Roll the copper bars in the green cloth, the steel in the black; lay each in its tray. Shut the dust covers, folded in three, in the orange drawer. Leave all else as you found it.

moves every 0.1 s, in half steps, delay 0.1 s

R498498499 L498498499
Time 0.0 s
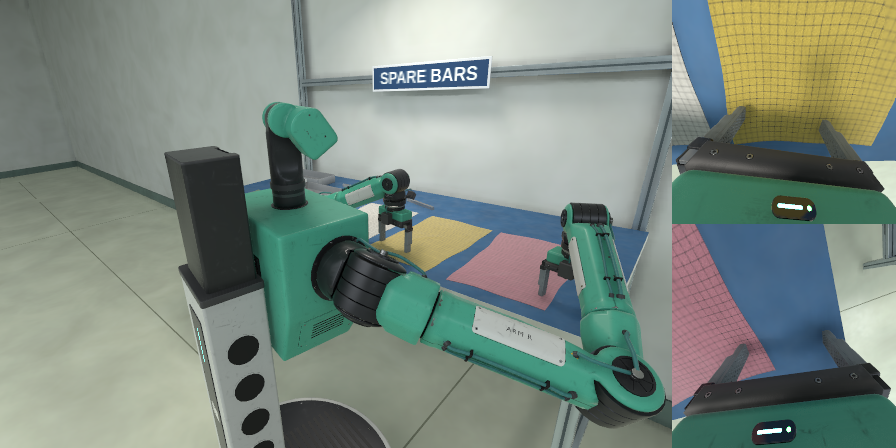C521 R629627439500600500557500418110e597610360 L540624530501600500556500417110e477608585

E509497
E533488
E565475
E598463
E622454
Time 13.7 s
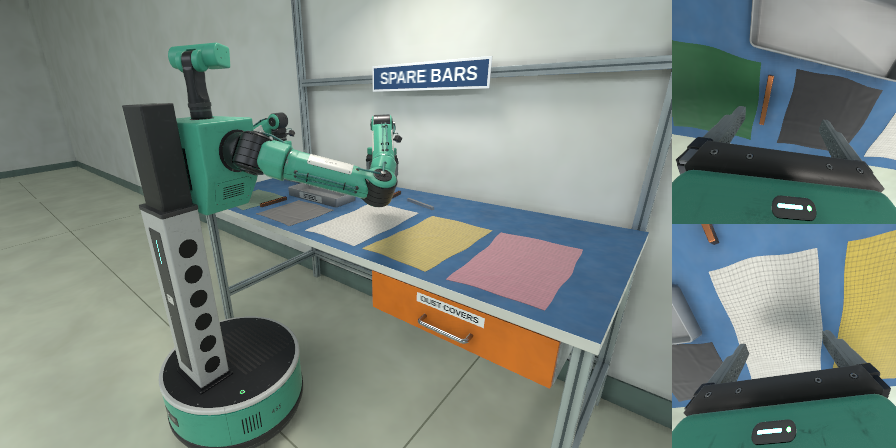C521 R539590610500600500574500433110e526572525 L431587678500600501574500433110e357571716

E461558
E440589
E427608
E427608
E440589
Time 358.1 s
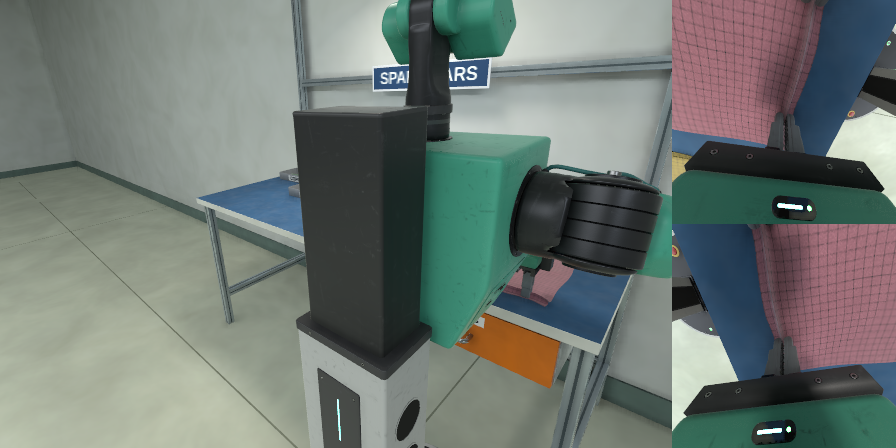C521 R612629452499600500566500575003e675573384 L587628477500600500433500425004e518577539

L499506501
R500508500
hold
R500506500
hold
L499508501
hold
R500508500
L499506501
hold
hold
R500506500 L500508500
hold
hold
L499506501
R500508500
hold
hold
R500506500
L497508500
hold
R500508500
L499506501
hold
R500506500
L497508500
hold
R500508500
L499506501
hold
R500506500
L497508500
hold
R500508500
hold
L499506501
hold
R500506500
L497508500
hold
hold
R499508499 L499506501
hold
hold
R500506500 L497508500
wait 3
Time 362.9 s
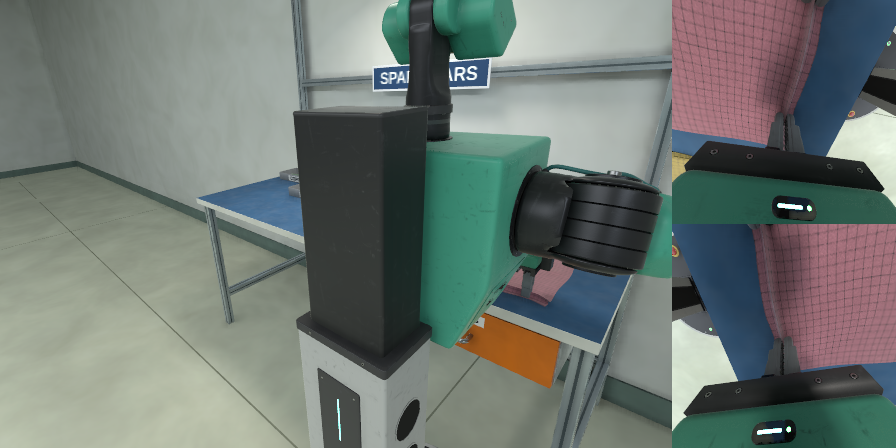C521 R612629453499600500566500575003e675573384 L587628477500600500433500425004e518577539

R500508500 L497506500
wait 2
R501498501 L500496503
R504486504499502501500 L503484506499500504500
R506472506496502501500 L506472506497500503495
R507462507496500501500 L507462507497500503500
R511458511496500504500 L510458513496502504500
R515460516494500506500 L517460517493502507500
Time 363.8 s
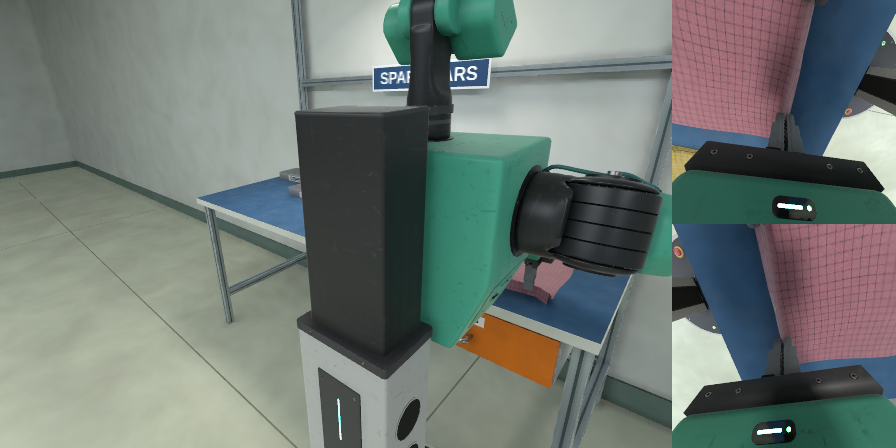C521 R614622455498600497567503574003e675569385 L589621480498600498433497425002e520573540

R520464520494500506500 L521464521493500507500
R522466526493500507500 L522466526494500506500
R524470527493500507500 L522472526493500507500
R524476527491500506500 L524476527493500507500
R527482530493500507500 L528484529493500507500
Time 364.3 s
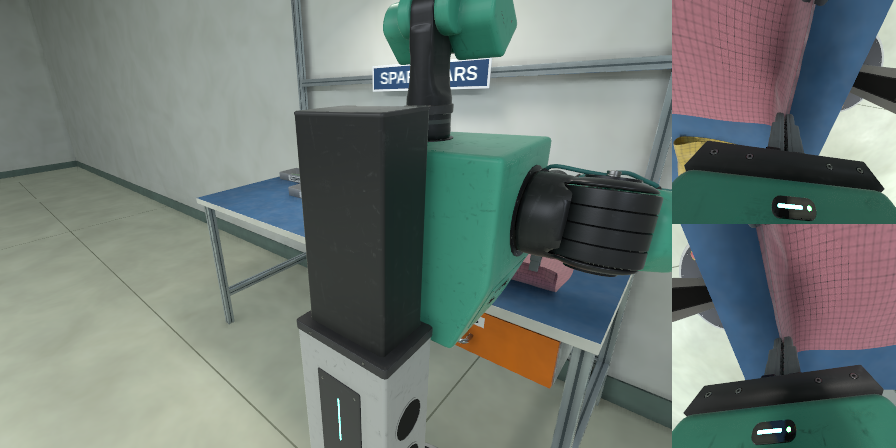C521 R620613461492599491566513574003e675564389 L595613486491599490434487426002e523568540

R529488530493500507500 L529490533493500507500
R531494531493500507500 L529494533493498507500
R529498533493500507500 L528498531493498507500
R528504531493500507500 L528506531493500507500
R528512529493500507500 L528512531491500508500
